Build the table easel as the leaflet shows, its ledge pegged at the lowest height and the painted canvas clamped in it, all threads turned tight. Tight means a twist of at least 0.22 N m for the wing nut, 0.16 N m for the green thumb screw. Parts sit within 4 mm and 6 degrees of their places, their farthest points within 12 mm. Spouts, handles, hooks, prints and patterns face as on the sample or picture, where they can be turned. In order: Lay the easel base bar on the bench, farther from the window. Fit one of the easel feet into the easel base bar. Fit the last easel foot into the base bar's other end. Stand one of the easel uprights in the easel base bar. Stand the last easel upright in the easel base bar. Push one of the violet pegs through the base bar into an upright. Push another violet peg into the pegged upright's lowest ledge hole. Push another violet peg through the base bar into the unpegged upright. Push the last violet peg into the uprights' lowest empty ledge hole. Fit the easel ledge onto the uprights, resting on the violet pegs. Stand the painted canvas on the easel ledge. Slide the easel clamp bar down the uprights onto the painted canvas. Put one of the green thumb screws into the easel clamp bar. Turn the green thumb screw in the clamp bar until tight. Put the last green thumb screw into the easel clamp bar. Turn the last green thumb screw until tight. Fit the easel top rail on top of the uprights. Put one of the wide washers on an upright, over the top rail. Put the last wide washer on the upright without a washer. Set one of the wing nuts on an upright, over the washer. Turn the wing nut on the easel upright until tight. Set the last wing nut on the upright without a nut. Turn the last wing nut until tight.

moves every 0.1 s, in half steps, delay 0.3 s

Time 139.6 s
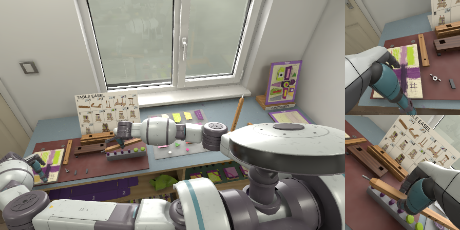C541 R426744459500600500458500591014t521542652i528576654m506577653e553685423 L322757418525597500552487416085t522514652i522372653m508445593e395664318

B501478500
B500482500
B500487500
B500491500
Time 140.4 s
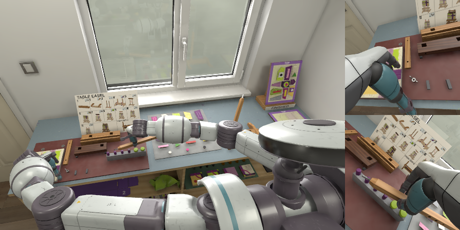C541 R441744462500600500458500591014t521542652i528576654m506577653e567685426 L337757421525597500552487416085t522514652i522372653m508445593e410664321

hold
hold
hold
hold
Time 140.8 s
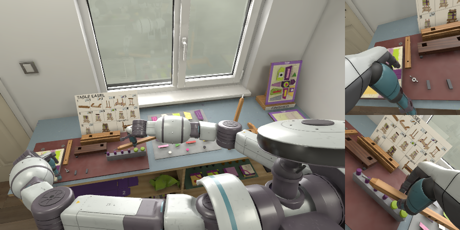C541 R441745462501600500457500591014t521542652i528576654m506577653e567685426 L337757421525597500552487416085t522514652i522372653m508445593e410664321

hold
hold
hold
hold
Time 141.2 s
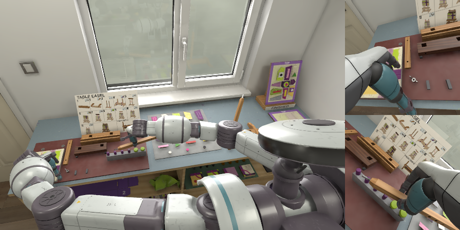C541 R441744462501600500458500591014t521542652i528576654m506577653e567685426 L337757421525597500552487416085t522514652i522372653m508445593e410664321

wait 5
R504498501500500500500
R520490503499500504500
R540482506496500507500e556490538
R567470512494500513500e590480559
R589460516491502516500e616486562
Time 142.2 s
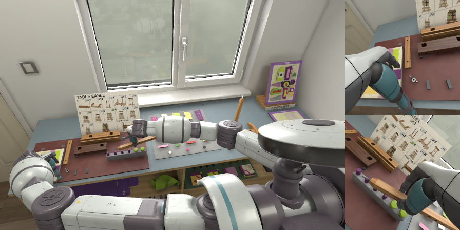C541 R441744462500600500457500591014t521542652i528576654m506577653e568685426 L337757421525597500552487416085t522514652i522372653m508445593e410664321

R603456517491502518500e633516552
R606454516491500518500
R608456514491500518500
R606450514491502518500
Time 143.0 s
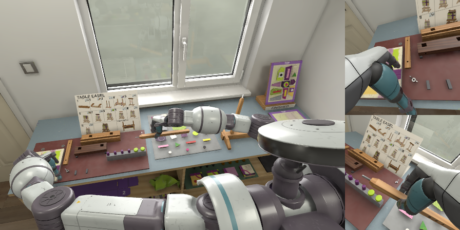C541 R479727467474596491459498591014t521542652i528576654m506577653e619689444 L337757421525597500552487416085t522514652i522372653m508445593e410664321

R609456510491502516500e627504488
R608458512493502517500t504529489i501477490m500491496e625502482
R608458512493502517500e625500475
R608460512493502517500e624498469
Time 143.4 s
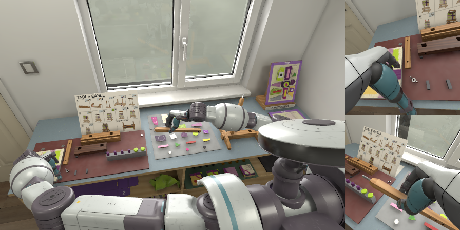C541 R501718470462591487462497592014t521542652i528576654m506577653e646690444 L337757421525597500552487416085t522514652i522372653m508445593e410664321

R608460512493502519500e621496464
R608460512493504519500i499479491e621492458
R610462513493504517500e617490450
R610460513495502517500e614484446
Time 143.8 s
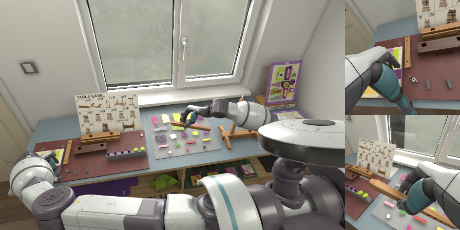C541 R520710472451586485463496593014t521541653i531574654m506577653e665690439 L337757421525597500552487416085t522514652i522372653m508445593e410664321

R610466513495502519500e612482439
R610468513495504519500e609480434
R609466517495504519500e603474430
R609470517495504519500e596470428
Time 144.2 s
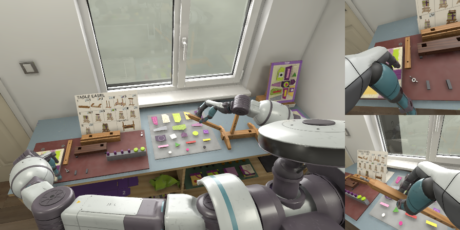C541 R542702474440578483466494594014t521541653i531574654m506577653e689688430 L337757421525597500552487416085t522514652i522372653m508445593e410664321

R609474517495504519500e590468425
R609474517495504519500e585464423
R610476521495504519500e579462422
R612482524496504522500e570462424
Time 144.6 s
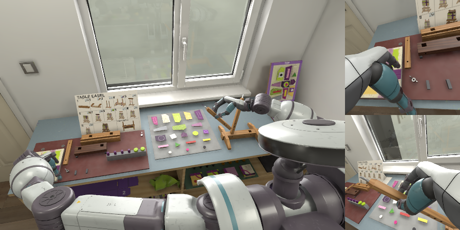C541 R564695477429569483470493595014t521541653i531574654m506577653e711684415 L337757421525597500552487416085t522514652i522372653m508445593e410664321

R611484526496504522500
R611490526496504522500
R610490529496504522500t505530488i498480492
R608502531496506524500
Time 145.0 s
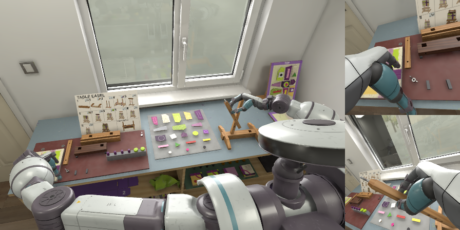C541 R587690482419557483474491596014t521541653i531574654m506577653e727676399 L337757421525597500552487416085t522514652i522372653m508445593e410664321

R602508536498506524500
R595512538498504522500
R591520541498504522500
R585530546500504525500e492560477
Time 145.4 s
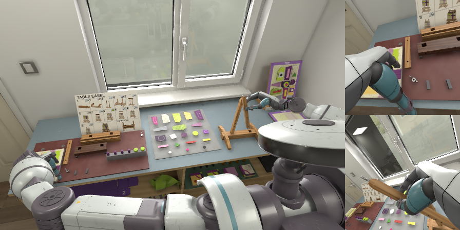C541 R612688489410541486480489597014t522541653i530575654m506577653e738673383 L337757421525597500552487416085t522514652i522372653m508445593e410664321

R576544547500506525500e479584484
R561556543501504521500e464608488
R538564529500502515500e459608489
R515552514e463584492
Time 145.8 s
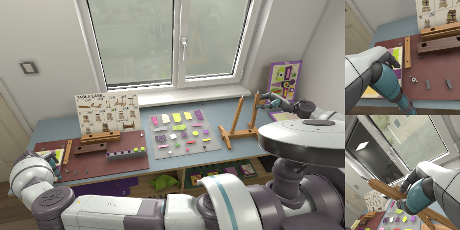C541 R628692497405528488484487598014t522541653i530575654m506577653e738681378 L337757421525597500552487416085t522514652i522372653m508445593e410664321

R501534504e477550494
R496512499500500500500
hold
hold
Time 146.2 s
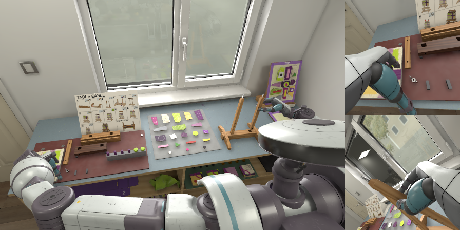C541 R635703502402519490487485598014t522541653i530575654m506577653e730703375 L337757421525597500552487416085t522514652i522372653m508445593e410664321

hold
hold
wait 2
R500500500
hold
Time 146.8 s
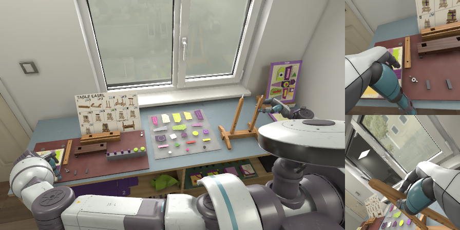C541 R635704502402519490487486598014t522541653i530575654m506577653e730703375 L337757421525597500552487416085t522514652i522372653m508445593e410664321

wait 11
Ri499478491
hold
hold
hold
hold
hold
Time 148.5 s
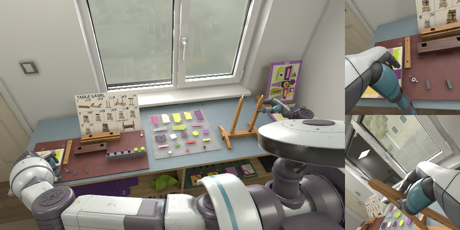C541 R635704502402519490487486598014t522541653i531575654m506577653e730703375 L337757421525597500552487416085t522514652i522372653m508445593e410664321

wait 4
R498506499498500499500
R498510501e491514502
R498512501e487522501
R500512500e488522499
R499506498e495510497
R498502493e499502496
R496498491501498498500e502500494
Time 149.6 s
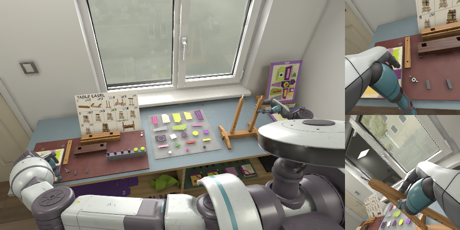C541 R634706502402520490487487598014t522541653i531575654m506577653e728705375 L337757421525597500552487416085t522514652i522372653m508445593e410664321

R496500493498498499500e503500497
R503500503495500503500
R512500516492500506500
R520500526490500508500
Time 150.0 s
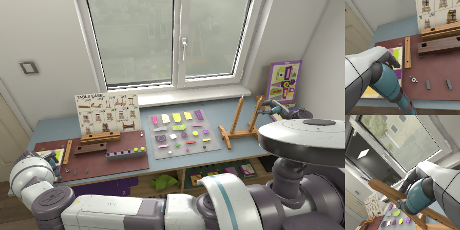C541 R634706501403520489486487598014t522541653i531575654m506577653e728707374 L337757421525597500552487416085t522514652i522372653m508445593e410664321

R521502530487500509500
R520502532485500510500
R521502530485500510500
R521502530485502508500
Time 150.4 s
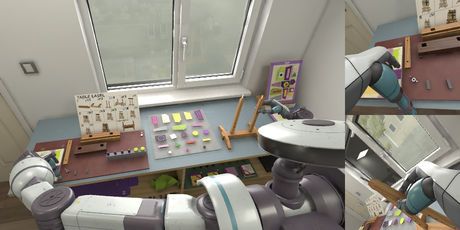C541 R637706504402515488487492599014t522541653i531575654m506577653e726708377 L337757421525597500552487416085t522514652i522372653m508445593e410664321

R519502528487502509500
R516506525490500508500e479518515
R509510519e476522512
R504510509e486514505
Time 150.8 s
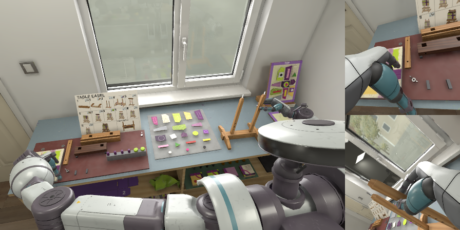C541 R641706511401507487487502599014t522541653i531575654m506577653e724708381 L337757421525597500552487416085t522514652i522372653m508445593e410664321

hold
R500506500498502499500
hold
hold
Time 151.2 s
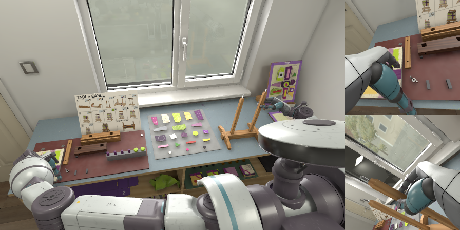C541 R643707514401503486487504599014t523541653i531575654m506577653e720711383 L337757421525597500552487416085t522514652i522372653m508445593e410664321

R500506500
hold
hold
hold
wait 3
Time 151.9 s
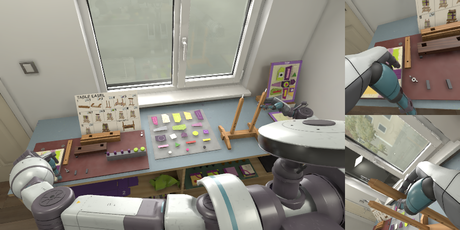C541 R643707514401503487487505599014t523541653i531575654m506577653e721711383 L337757421525597500552487416085t522514652i522372653m508445593e410664321

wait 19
R500514500
R500526500500498500500
R500536500
R499542502
R498546501499498498500t499530488m500492497
R498548501
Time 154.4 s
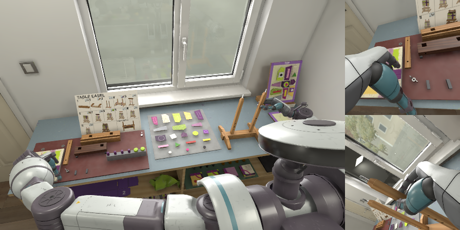C541 R643708514401503486486504599014t525541653i531575654m506577653e720712383 L337757420525597500552487416085t522514652i522372653m508445593e410664321

R499544502
R500540500
Rt497530488
R498522499
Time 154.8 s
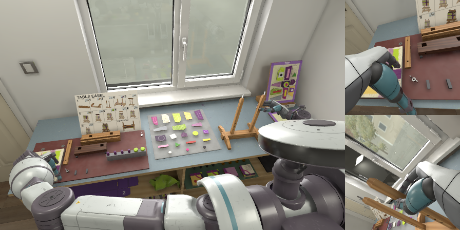C541 R643715514401503485485504599014t526541653i531575654m506577653e717716384 L337757421525597500552487416085t522514652i522372653m508445593e410664321

hold
hold
hold
Rt496530488
hold
hold
hold
Rt495530488
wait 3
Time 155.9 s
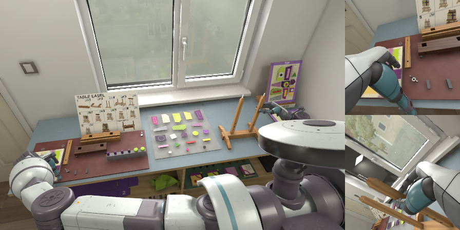C541 R643716514401503485486504599014t524541653i531575654m506577653e716716384 L337757420525597500552487416085t522514652i522372653m508445593e410664321

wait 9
Rt495530488m501492497
hold
hold
hold
hold
hold
hold
hold
hold
R500512500500498500500t498523492i498483494m500494498
R500506500t499508498i499494498m500498499
R499506502500498500500t501500500i501500500m500501500
Rt500499500i501501500
Rm500501500
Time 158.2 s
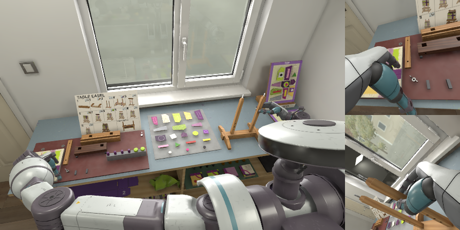C541 R643716514401502485485505599014t521541653i531575654m506577653e716716384 L337757420525597500552487416085t522514652i522372653m508445593e410664321

Rt499500500i500501500m500501500
Rt500498500i500503500m500503500
Rt500492500i499508500m500507501
Rt500488500i499511500m500511501
Rt500489500i499510500m500511501
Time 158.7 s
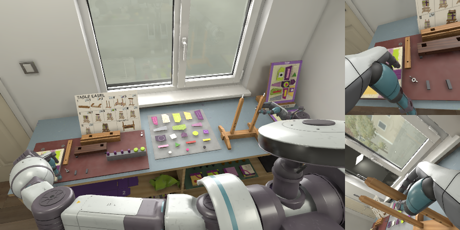C541 R643717514401503484484505599019t521538653i532577654m506579653e716717384 L337757421525597500552487416085t522514652i522372653m508445593e410664321

Rm500506500
Ri499503500
Rm500499500
R502502501
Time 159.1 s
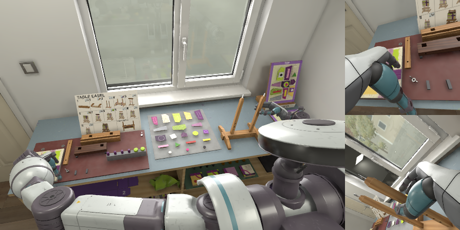C541 R643717514401503484484505599043t521526653i531589654m506591654e716717384 L337757421525597500552487416085t522514652i522372653m508445593e410664321

R514500502
R528498503
R536496505e507488504
R533498507e507488506
R522500504
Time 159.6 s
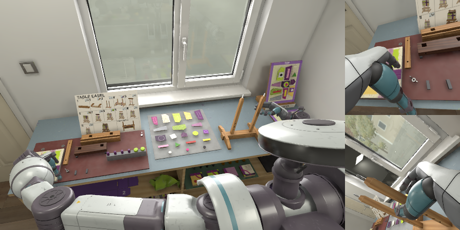C541 R645717514401503484484505599044t521525653i530590654m506590654e716716384 L337757421525597500552487416085t522514652i522372653m508445593e410664321

hold
hold
hold
R500500500
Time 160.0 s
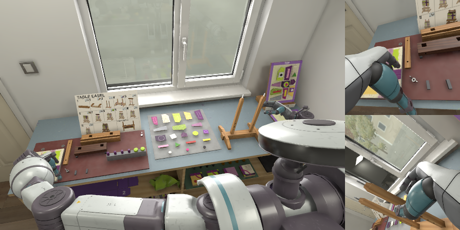C541 R650717515401503484484505599044t521525653i530590654m506590654e717715384 L337757421525597500552487416085t522514652i522372653m508445593e410664321

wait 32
R504500501 L502500501t500496501i500501500
R520500503 L516498510501504498500t500493501i500504501
R540500505499500498500t500502500i500499500m500498500 L536496522499508496500t500490501i500506501
R556506500492502490500i500500501m499500500 L560494539497514495500t500489501i500506500
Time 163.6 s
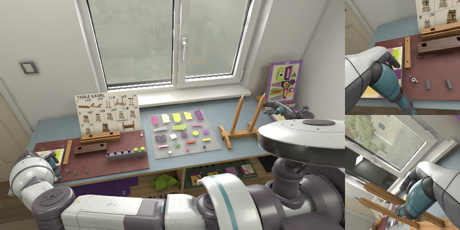C541 R650716515401503484484505599044t521525653i530590654m506590654e717714385 L337757421525597500552487416085t522514652i522372653m508445593e410664321

R558510491486504482500t500508499i500496500m500498500 L578492550498518493500t499490501i499506499
R540512475482506473500t500501500i500499500m500499500 L589488555498520491500i499504498
R510510461482508468500t500502500i500497500e573414458 L594484552501520490500t500498498
R481504447482512466500t500498500i500499500m500499500 L596480551501520490500t500495499i500504499e500490508
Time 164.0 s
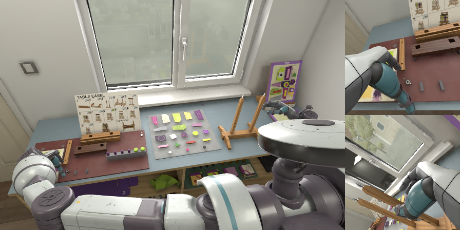C541 R657717515401505485485507599042t521527653i530590655m506589654e719712384 L344756425527596498547485413069t522504654i522384656m508445593e410664321

R461500438485512465500t500499500 L595478546500522492500t500492500i500507500e499488512
R441494433489514464500 L597472547502522492500t500490500i500510500
R433494432493514465500 L596472544502522492500t500489500i500510500
R434494443498514470500 L581476536504518493500t500490500i500511500
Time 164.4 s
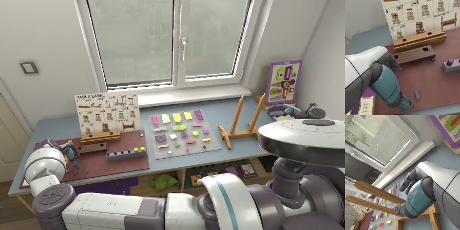C541 R661720509403523489494522597038t521529653i530587655m506588654e733696376 L363753436532595493533482407059t521496653i521389655m508445593e410663323

R443494458500512475500 L567478528503514495500t500490500i501511500
R447496467499510479500 L558482522503512495500t500491500i501511500
R447498473501510482500 L560480524503514495500t500491500i501511500
R447500480503512480500 L560482522503514497500t500491500i501511500
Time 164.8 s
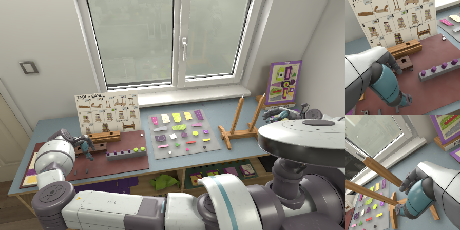C541 R648720496411546497510527596038t521529653i530587655m506588654e743671370 L382747445535593490518483403041t521484653i521401655m508445593e410662325

R448500486503512480500e492514514 L562482523503514497500t500490500i500505500e500492506
R446500494504514478500 L567480522505514497500t500500499i500502500
R438504506507520475500 L583480529509520496500t501490497i502512497m500500498
R434512524511524474500 L599486531511524499500t500499500i500502500m501500500
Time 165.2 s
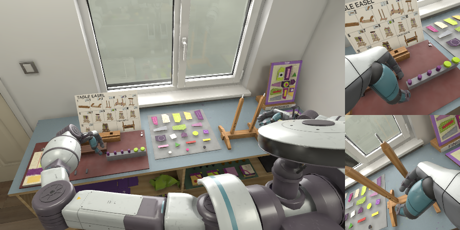C541 R636720490420559505523523595038t521529653i530587655m506588654e744667372 L397743450536593488507485401021t521472653i523416655m508446593e410661326

R440516546513526474500 L607494533512528501500t500498501m500500501
R447522558513522476500 L602510529514528502500t499503501i499496501m500500501e504508516
R452530562513510481500 L584538525515524504500t500491498i501509498m500500498e504512516
R459532553510496484500 L558554515513518506500t500498500i500499500m499500500
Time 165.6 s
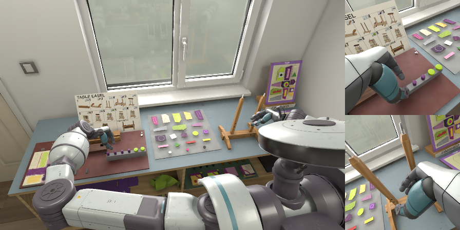C541 R625722493432571520540512591038t521529653i530587655m506587654e735685382 L415739455535593489493491401012t522466652i524422654m509446592e410662327

R473532532506484491500 L529558506508510502500m500500501
R483518516503480497500 L508538502i499494501m500500501
R491518504500480500500 L499522498
R495512503500486500500 L501506498
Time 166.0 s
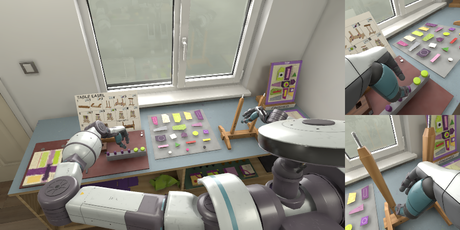C541 R616728504443577528544500590038t521529653i530587655m506587654e724697392 L430748460530595492477500403008t521463652i524423654m508446592e411665331

R498506501500492500500
R499502502
hold
hold
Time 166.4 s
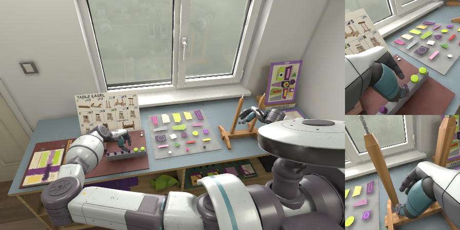C541 R614731505440577521533499595038t521529653i530587655m506587654e724697392 L431751460530595493476501403012t521465653i523419655m509446593e412666331

L499510498500502500500
L499520498
L501528498
L500526500
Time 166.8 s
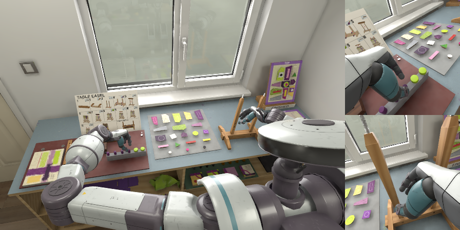C541 R614731506440577521532500595038t521529653i530587655m506587654e724697392 L430751460530595493477501403012t521465653i523419655m509446593e412666331

L500524500
L500518500
L500510500
hold
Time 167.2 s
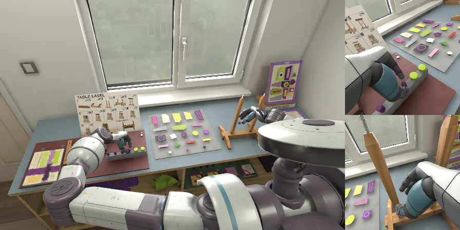C541 R614731506440577521532500595038t521529653i530587655m506587654e724697392 L430756460530595493476501403012t521465653i523419655m509446593e412668332

hold
Lt500498500i500501500
Lt500495500i500504500
hold
Lt500495500i501504500
Lt500496500i501504500
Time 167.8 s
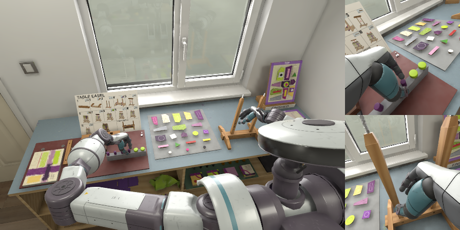C541 R614731506440577521532500595038t521529653i530587655m506587654e724697392 L430759460530595493476501403011t521464653i523419655m509446593e412670333

Lt500496500i501504500
Lt500496500i500504500
Lt500498499i500502499
Lt501493498i501507498m500500497
